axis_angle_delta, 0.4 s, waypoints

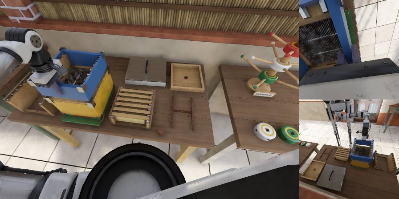R 696 257 263, -3 5 -100, -92 38 4, 16. Base. Head -15 54. Camera 241 -18 709, 56 -15 -81, -26 -97 0

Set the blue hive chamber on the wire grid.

position: 0.4 -0.2 -0.6; rotation: -0.26 -0.96 -0.10 1.3; gripper: 0.0
base: 0.0 0.0 0.0
